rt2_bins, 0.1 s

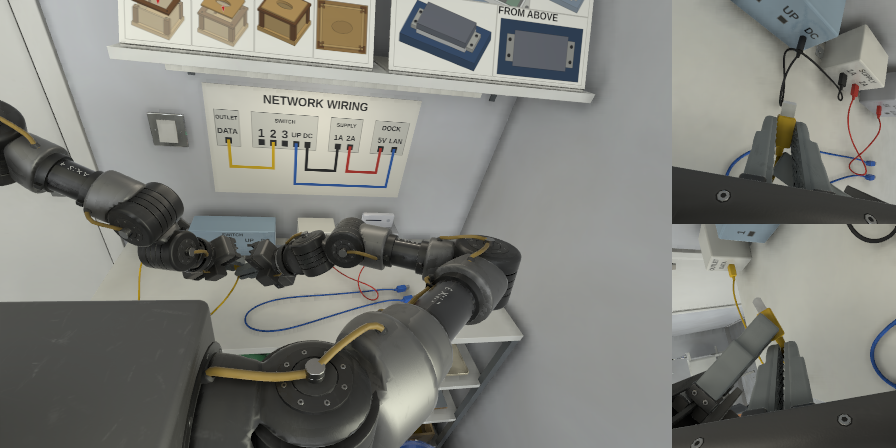R 500 -137 122, 33 74 -58, 0 -62 -79, 3. L 525 -118 126, 59 -40 -70, 8 -83 55, 15. Base. Camera -46 -238 654, 81 -15 -57, -11 -99 11

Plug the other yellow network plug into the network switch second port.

0 128 128 128 128 128 128 182 128 128 128 128 128 128 255 128 128 128
